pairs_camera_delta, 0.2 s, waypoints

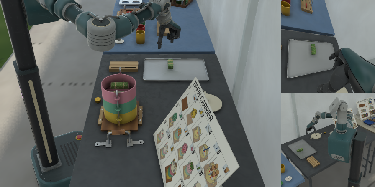R 117 -232 1462, -7 85 52, 63 -36 68, 57, tips 15 -2 124, 15 96 125, 6 43 74, -10 40 66, -21 39 60. Base. Camera 867, -1 -82 -58

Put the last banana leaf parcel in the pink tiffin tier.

position x=-2 y=+0 z=-1 rotation rx=+0.1 ry=+0.1 rz=-0.1 thumb thumb_x=+0 thumb_y=+0 thumb_z=+0 index index_x=+0 index_y=+0 index_z=+0 middle middle_x=+0 middle_y=+0 middle_z=+0 ring ring_x=+0 ring_y=+0 ring_z=-1 little little_x=+0 little_y=+0 little_z=+0 | base forward=+19 left=+3 turn_left=+2.1
